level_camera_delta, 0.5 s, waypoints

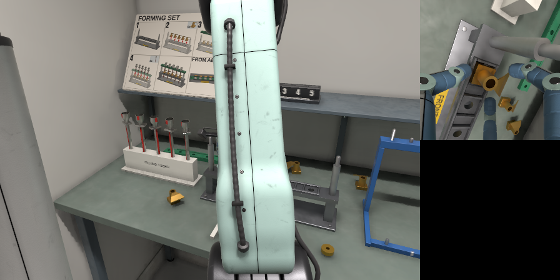R 40 432 762, -15 91 38, 49 -26 83, 55, tips 0 -35 147, 31 18 146, -31 18 147. Base. Camera 558, -1 42 91, 100 3 0

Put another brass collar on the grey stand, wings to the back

R499455473501498497501i500500500m500500500
